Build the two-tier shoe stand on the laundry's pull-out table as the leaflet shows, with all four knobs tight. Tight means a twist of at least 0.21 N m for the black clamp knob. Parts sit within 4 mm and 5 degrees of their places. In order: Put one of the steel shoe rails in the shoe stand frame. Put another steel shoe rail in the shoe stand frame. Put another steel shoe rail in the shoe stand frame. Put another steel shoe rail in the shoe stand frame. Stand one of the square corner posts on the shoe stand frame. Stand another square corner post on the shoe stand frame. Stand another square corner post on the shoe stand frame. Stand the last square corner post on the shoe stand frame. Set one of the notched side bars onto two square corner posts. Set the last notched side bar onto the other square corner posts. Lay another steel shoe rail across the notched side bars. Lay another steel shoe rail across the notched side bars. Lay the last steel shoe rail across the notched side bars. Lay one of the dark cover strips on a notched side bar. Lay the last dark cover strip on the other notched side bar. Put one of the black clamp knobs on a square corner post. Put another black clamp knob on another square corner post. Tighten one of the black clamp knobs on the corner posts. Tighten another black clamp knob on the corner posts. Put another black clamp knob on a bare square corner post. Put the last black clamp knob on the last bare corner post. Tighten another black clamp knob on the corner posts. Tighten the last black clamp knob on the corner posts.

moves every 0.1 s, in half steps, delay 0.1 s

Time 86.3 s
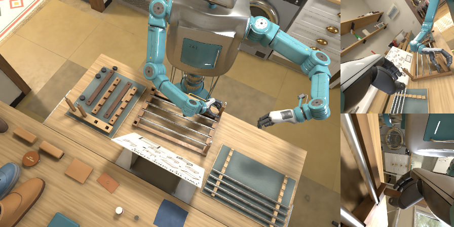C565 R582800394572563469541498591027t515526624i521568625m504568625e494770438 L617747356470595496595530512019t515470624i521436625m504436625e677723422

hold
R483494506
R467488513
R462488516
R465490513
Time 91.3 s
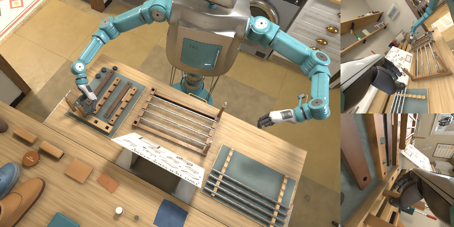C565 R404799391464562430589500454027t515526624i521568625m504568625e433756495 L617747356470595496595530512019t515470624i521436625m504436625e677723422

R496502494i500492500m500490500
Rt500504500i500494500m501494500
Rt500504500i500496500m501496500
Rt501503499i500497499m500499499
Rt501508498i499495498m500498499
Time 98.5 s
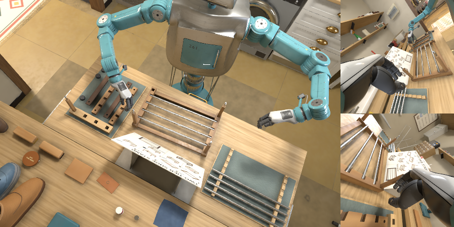C565 R458785393494595468563478426028t515525624i521568625m504568625e431752495 L617747355470595496595530512019t515470624i521436625m504436625e677723422

R498500499500500500500
R500500500
hold
hold
B499493497
B498482493
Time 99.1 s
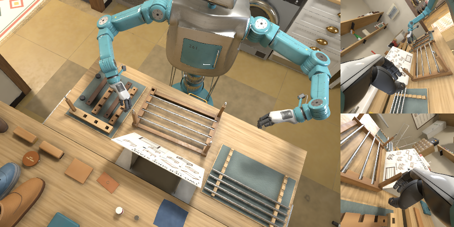C565 R457784392495595469562478424028t515525624i521568625m504568625e431752494 L617747355470595496595530512019t515470624i521436625m504436625e677723422

B497469489
B497459485
B496450482
B494443480
B494439478
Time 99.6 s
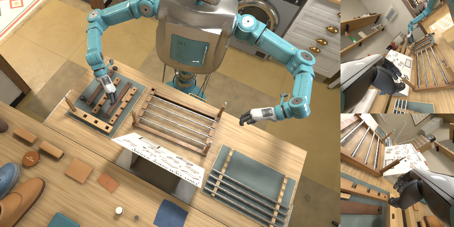C565 R432784405494595469557478421028t515525624i521568625m504568625e408752510 L589747359470595498595530507019t515470624i521436625m504436625e649723423

B494437477
B494438478
B494441479
B494446481
B495454483
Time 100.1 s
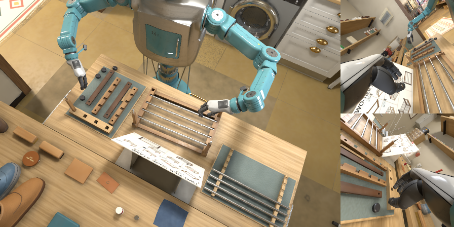C565 R395784425491595470551478417028t515525624i521568625m504568625e383752529 L549747368470595500595530500019t515470624i521436625m504436625e618723426

B497463486
B498474490
B499486495
hold
hold
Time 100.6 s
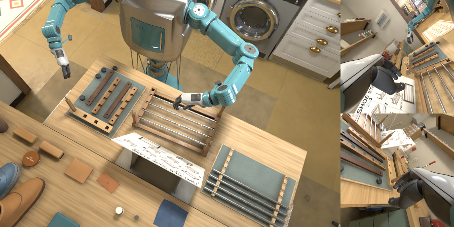C565 R375784439490595470547478415028t515525624i521568625m504568625e368752544 L526747375470595501595530495019t515470624i521436625m504436625e598723429

hold
hold
hold
hold
hold
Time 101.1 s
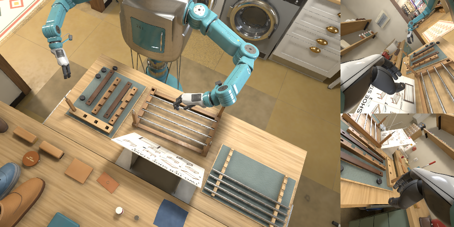C565 R376784439490595470547478415028t515525624i521568625m504568625e368752543 L527747375470595501595530495019t515470624i521436625m504436625e598723429

R507504488495494507500
R516508474492488516500
R523512462487482523500
R527514457486480527500
R528516455485478529500
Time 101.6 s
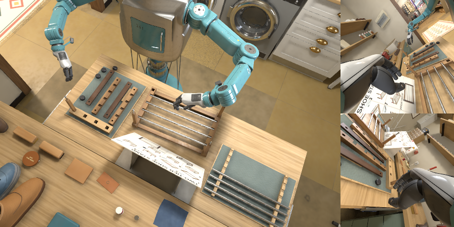C565 R379786433482591463558479421028t515525624i521568625m504568625e370757538 L527747375470595501595530495019t515470624i521436625m504436625e598723429

R528516453485478529500
R527518452485478529500
R526518454483478528500
R526516454483478528500
R526516454485478529500
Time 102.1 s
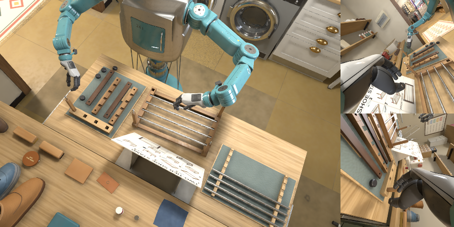C565 R385790420469578446577487437028t515525624i521568625m504568625e374764529 L527747375470595501595530495019t515470624i521436625m504436625e598723429

R528516455485478529500
R524514458486480527500
R518512468489484519500
R513510477491488514500
R507516488
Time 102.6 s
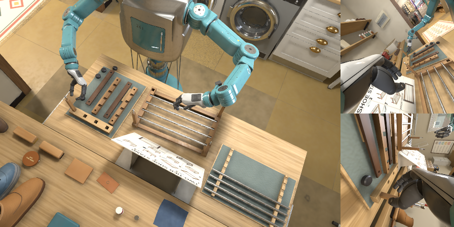C565 R391793409464564432587498452028t515525624i521568625m504568625e376767522 L527747375470595501595530495019t515470624i521436625m504436625e598723429

R503520497
R500516500
R500508500
hold
hold
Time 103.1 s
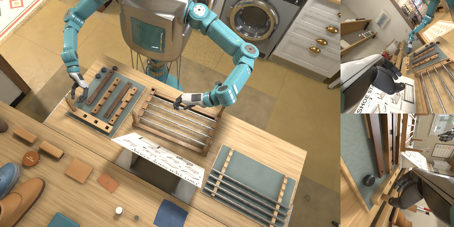C565 R391796408464561430589500454028t515525624i521568625m504568625e378768521 L527747375470595501595530495019t515470624i521436625m504436625e598723429

hold
R494506487
R487510472
R485512467501500503500
R486510469
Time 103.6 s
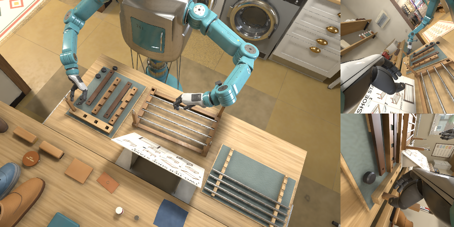C565 R389798403463562430589500454028t515525624i521568625m504568625e378768517 L527747374470595501595530495019t515470624i521436625m504436625e598723429

R487508472
R488508474t500504500i500499500m500498500
R491506484t500509500i500493500m500492500
Rt500506500m500495500
Rt501505499i500498500m500499500
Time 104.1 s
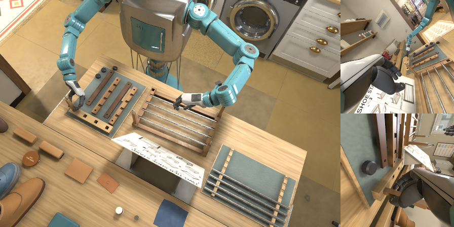C565 R387800398463562430589501454016t515532624i521563625m504563625e380768512 L527747374470595501595530495019t515470624i521436625m504436625e598723429

Rt500501500i500499500m500498500
R500502500t500504500i500496500m500495500
hold
Rt500501500i499500500m500499500
Rt501505498i499499499m500499499
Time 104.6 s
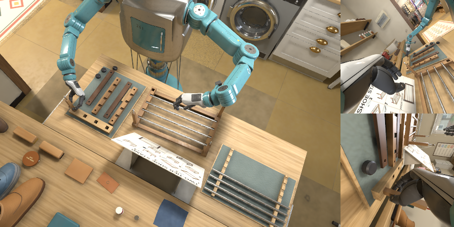C565 R387800398463561430589501454013t515532625i521561626m504561626e380768512 L527747375470595501595530495019t515470624i521436625m504436625e598723429

Rt501510496i500496498m501498498
Rt501512496i500493498m501496498
hold
R500502500t501510497
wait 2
R500478500
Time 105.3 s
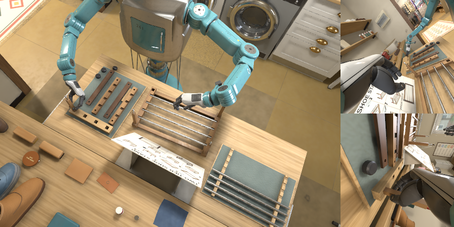C565 R387800398463561430589501454012t515534624i521561625m504561625e380768512 L527747375470595501595530495019t515470624i521436625m504436625e598723429

R500456500
R500444500
R504450501500498500500
R522464508500488500500
R545478517500478500500
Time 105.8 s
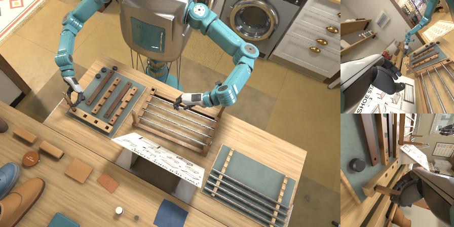C565 R388789398464561430589501455012t515534624i521561625m504561625e377764512 L527747375470595501595530495019t515470624i521436625m504436625e598723429

R564482524500470500500
R574482526500464500500
R583482529501462498500
R587484531501462498500
R582488531500464500500
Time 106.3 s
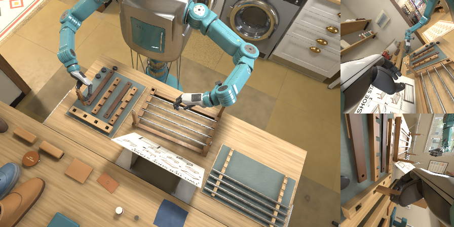C565 R407785405486562423598501483012t515534624i521561625m504561625e376763513 L527747375470595501595530495019t515470624i521436625m504436625e598723429

R573492527498464499500
R568498524501462498500
R566502523501462498500
R570502524500462500500
R576502526500462500500
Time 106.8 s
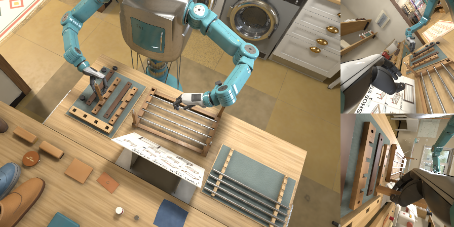C565 R425783411510561422599500513012t515534624i521561625m504561625e377764510 L527747375470595501595530495019t515470624i521436625m504436625e598723429

R578504525500462500500
R578506525500462500500
R578504525500462500500
R580504526502462501500
R580504526502462501500
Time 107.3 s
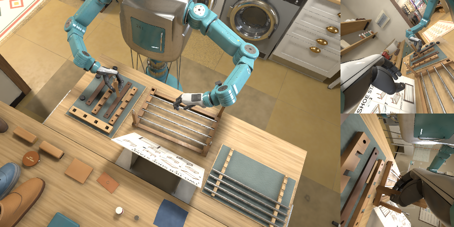C565 R446784418536561429589501546012t515534624i521561625m504561625e383767502 L527747375470595501595530495019t515470624i521436625m504436625e598723429

R580504526500462500500
R580504526500462500500
R580502526500462500500
R581504524501462498500
R579504523500462500500
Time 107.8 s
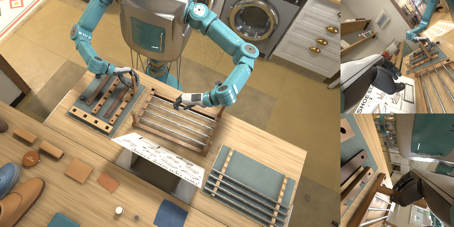C565 R471785426559561448565501576012t515534624i521561625m504561625e395768489 L527747375470595501595530495019t515470624i521436625m504436625e598723429

R577504523502464501500
R571502520502466501500
R556502517500474500500
R538504512500482500500
R519510505
